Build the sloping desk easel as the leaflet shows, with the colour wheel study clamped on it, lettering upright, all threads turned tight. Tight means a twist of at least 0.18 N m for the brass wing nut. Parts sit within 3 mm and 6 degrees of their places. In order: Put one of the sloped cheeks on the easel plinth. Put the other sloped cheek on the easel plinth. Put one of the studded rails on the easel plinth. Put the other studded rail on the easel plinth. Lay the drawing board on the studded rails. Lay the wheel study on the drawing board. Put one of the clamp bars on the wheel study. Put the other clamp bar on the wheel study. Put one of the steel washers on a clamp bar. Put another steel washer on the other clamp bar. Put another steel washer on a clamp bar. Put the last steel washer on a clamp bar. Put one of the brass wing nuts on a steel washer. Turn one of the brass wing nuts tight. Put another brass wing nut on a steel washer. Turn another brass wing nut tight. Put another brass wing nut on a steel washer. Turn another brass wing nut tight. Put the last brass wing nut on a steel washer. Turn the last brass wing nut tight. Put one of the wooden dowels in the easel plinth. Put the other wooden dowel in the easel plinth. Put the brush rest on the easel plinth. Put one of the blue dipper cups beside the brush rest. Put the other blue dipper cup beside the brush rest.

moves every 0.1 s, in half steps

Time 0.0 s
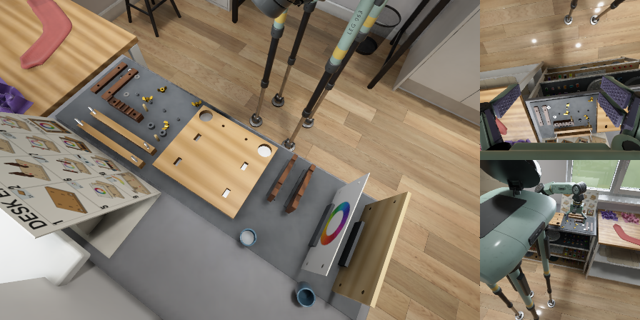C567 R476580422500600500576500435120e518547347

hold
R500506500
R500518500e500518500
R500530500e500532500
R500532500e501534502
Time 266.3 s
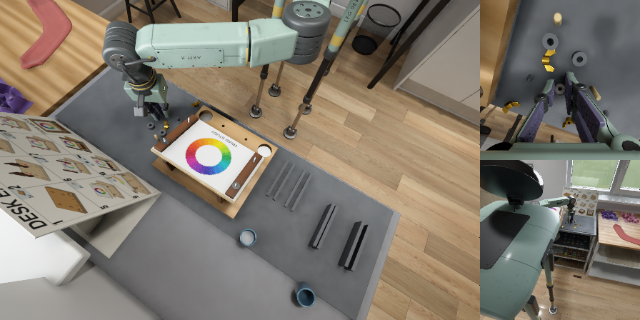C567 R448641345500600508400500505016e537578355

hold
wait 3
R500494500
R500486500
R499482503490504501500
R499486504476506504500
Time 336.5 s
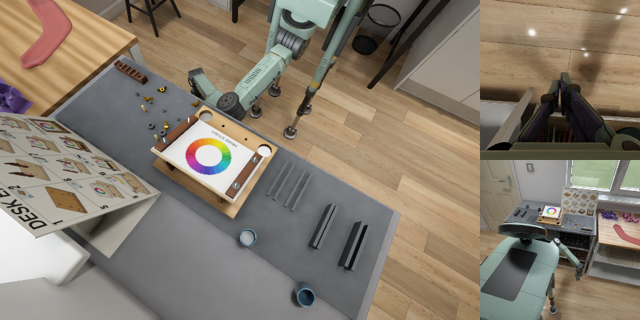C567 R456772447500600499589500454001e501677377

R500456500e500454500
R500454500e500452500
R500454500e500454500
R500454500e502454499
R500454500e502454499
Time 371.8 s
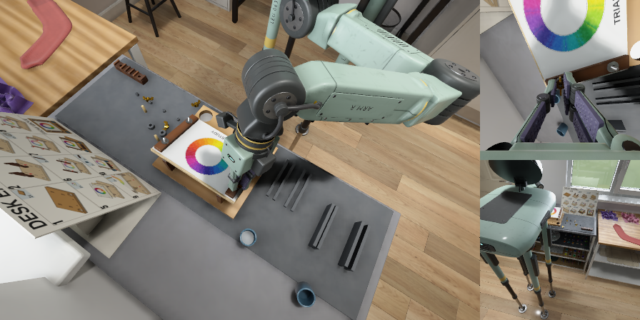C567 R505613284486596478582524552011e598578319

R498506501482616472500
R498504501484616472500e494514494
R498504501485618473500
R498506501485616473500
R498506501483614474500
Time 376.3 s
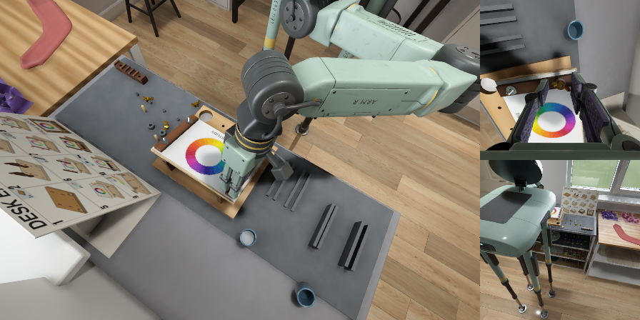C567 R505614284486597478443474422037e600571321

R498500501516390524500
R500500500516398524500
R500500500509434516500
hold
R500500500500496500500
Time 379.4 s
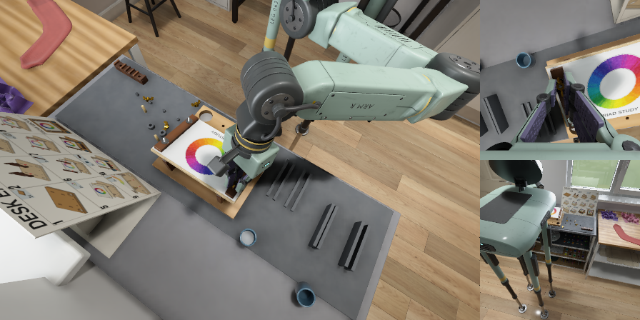C567 R505614284486597478440510580011e599575320

R500498500485610475500
R498498501485614475500
R498498501485610475500
R498500501484612476500
R500500500484612476500
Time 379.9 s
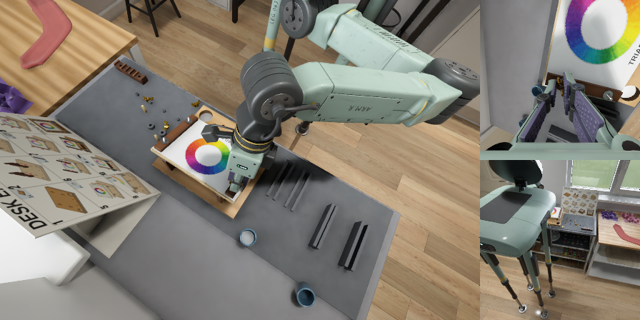C567 R505614284486596478538526589011e598577319

R500500500485612473500
R498498501485612473500
R499498503485612475500
R501500502484610476500
R501500502484612476500e497512497
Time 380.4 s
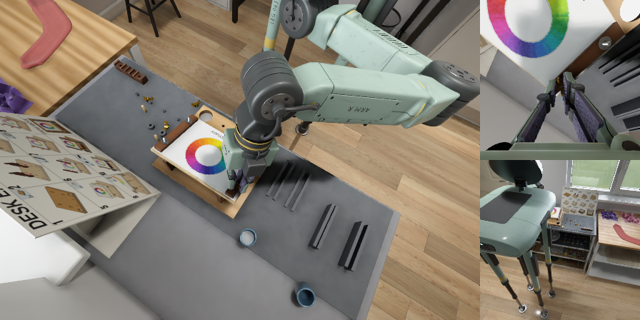C567 R505614284486596478598517509011e598579319

R500500500485612473500
R498500501485610473500
R501498502483610474500
R501498502484610476500
R500500500485606475500
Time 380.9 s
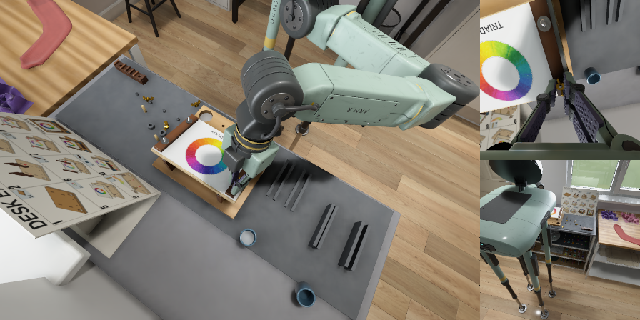C567 R505614284486597478561491421011e598580318

R500500500491568484500
R500498500496526495500
hold
hold
R500498500500500500526
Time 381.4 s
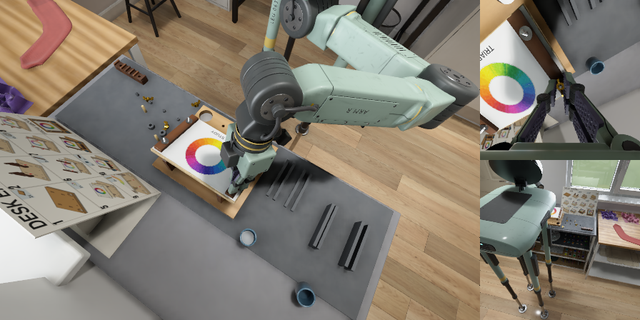C567 R505614284486597478543486411011e598580318

hold
hold
hold
hold
hold
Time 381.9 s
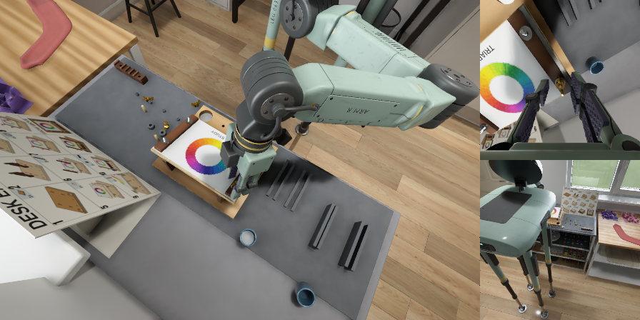C567 R505614284486597478543486411037e598580318

R500500500501492502500
R500500500506454511500
R500500500513414519500e500500500
R500500500516394524500
R500500500515390525500
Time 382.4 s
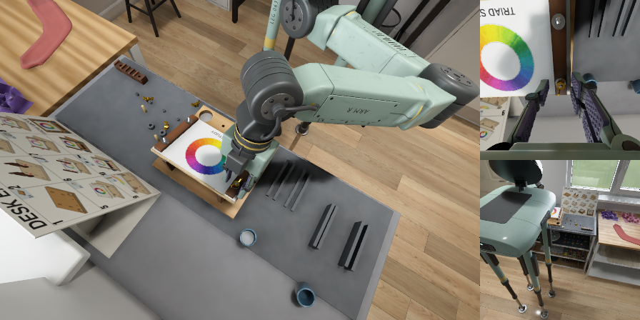C567 R505614284486597478588502452037e598580318

R500500500515388525500
R500500500516390524500e500498500
R499500498517388526500
R499500498517388526500
R500500500515390527500
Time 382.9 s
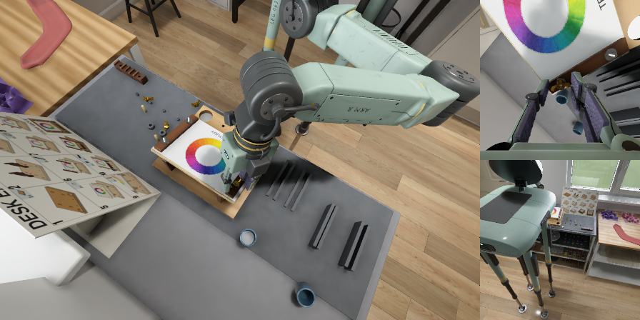C567 R505614284486597478584523549037e598578318

R500500500515390525500
R502500499516388524500e500498500
R502500499517390526500
R502500499515390527500
R500500500515390525500
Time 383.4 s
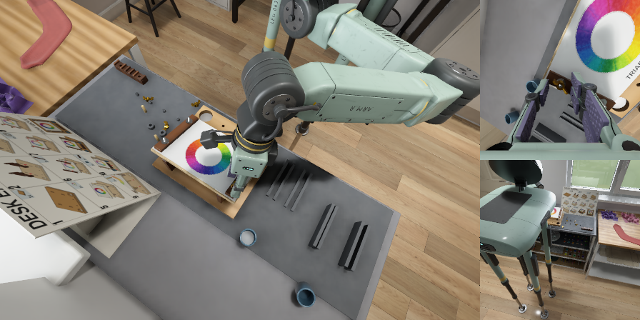C567 R505614284486597478498522598037e599577319

R500500500516388524500
R500500500517386526500
R503500501515390525500e501496502
R501500502516388524500
R500500500517390526500
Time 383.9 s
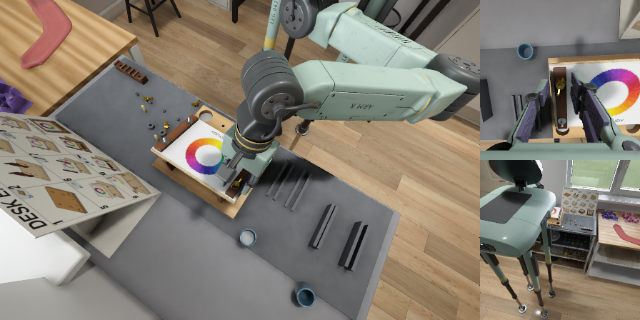C567 R505614284486597478413499550037e599575320

R500500500515390527500
R501500502515388525500
R499500503516388524500
R498500501517390526500e501494502
R500500500517390526500
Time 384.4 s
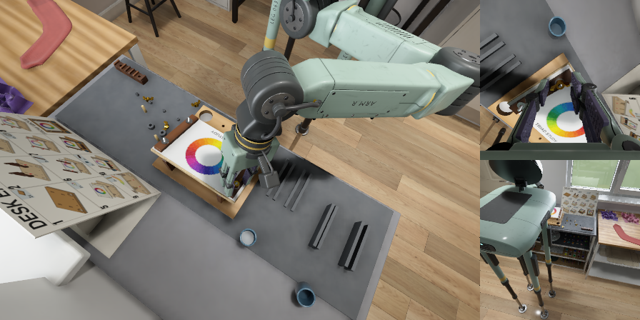C567 R505614284486597478415477453037e599573321

R500500500516388524500
R500500500516388524500
R498500501515390525500e501492502
R500500500515396525500
R500500500509432516500
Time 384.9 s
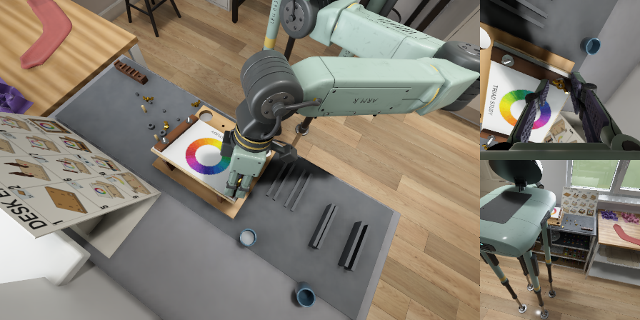C567 R505614284486597478496477403037e599570321

hold
hold
hold
R500500500500500500463
hold
hold
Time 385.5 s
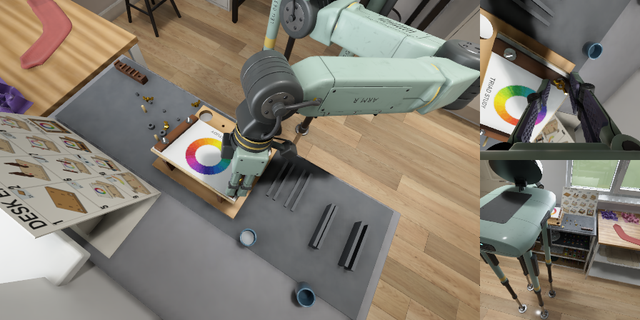C567 R505614284486597478501478402029e600570322

hold
hold
hold
hold
hold
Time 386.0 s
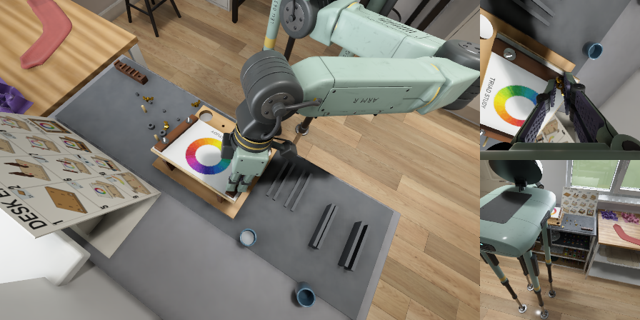C567 R505614284486597478501478402012e600570322

hold
hold
R500500500496524495500
R500500500491566484500
R500500500486598477500
